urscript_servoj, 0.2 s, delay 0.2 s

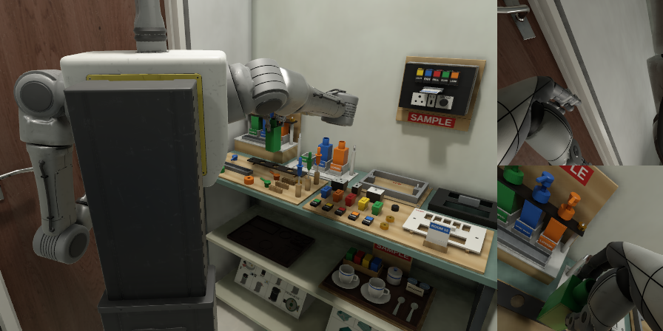R joints 49 57 -52 111 37 -103 101, 663 -343 206, 0 0 -100, 67 -74 0, 42, tips 14 21 134, 26 79 135, 7 80 135, -11 44 64. L joints -6 9 -18 136 -129 -96 -123, 204 318 441, -28 33 90, 0 -94 35, 104, tips 9 10 133, 25 -112 135, 6 -113 135, -11 -113 131. Torso joints 800. Base. Camera -701 -161 612, 92 -5 -39, -6 -100 0
servoj([0.8530, 0.9936, -0.9006, 1.9422, 0.6390, -1.7934, 1.7642]) # right
rq_move(152) # right
set_thumb([0.014, 0.021, 0.134]) # right
set_index([0.026, 0.079, 0.135]) # right
set_middle([0.007, 0.080, 0.135]) # right
set_ring([-0.011, 0.044, 0.064]) # right
servoj([-0.1047, 0.1510, -0.3208, 2.3794, -2.2473, -1.6798, -2.1492]) # left
rq_move(0) # left
set_thumb([0.009, 0.010, 0.133]) # left
set_index([0.025, -0.112, 0.135]) # left
set_middle([0.006, -0.113, 0.135]) # left
set_ring([-0.011, -0.113, 0.131]) # left
set_torso([0.800])
set_base([0.000, 0.000, 0.0000])

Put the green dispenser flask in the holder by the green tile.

servoj([0.8655, 1.1151, -0.8512, 1.7884, 0.7163, -1.6024, 1.5522]) # right
rq_move(187) # right
set_thumb([0.016, 0.053, 0.125]) # right
set_index([0.024, 0.062, 0.131]) # right
set_middle([0.007, 0.064, 0.130]) # right
set_ring([-0.011, 0.045, 0.061]) # right
set_base([0.000, 0.000, 0.0003])
